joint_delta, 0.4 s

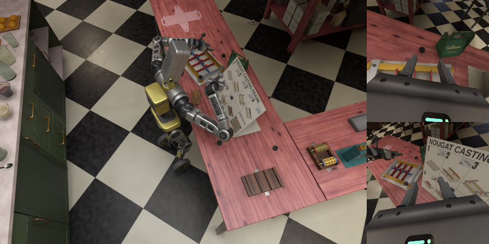R joints 82 68 -28 142 -85 81 41, 343 -161 1284, 70 49 -53, 58 -82 0, 52. L joints 76 66 -68 114 -129 60 48, 562 271 1129, 81 -10 -58, -12 -99 0, 52. Torso joints 470. Base. Camera -344 -958 2547, 22 44 -87, 87 -49 -3

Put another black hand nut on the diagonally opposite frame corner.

R501499500499501500499500 L478372451292442431486504 B500500500
